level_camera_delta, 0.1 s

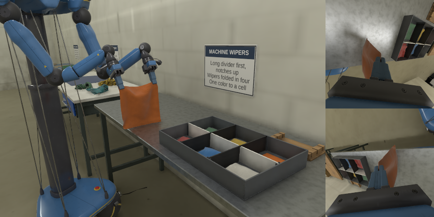R -245 257 1304, 31 88 -36, -47 47 75, 2. L -65 258 1418, 22 88 -42, 47 -47 -75, 2. Base. Camera 512, -1 29 96, 100 5 0

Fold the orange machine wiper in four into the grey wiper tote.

R500500500500500500498 L500500500500500500498 B500500500
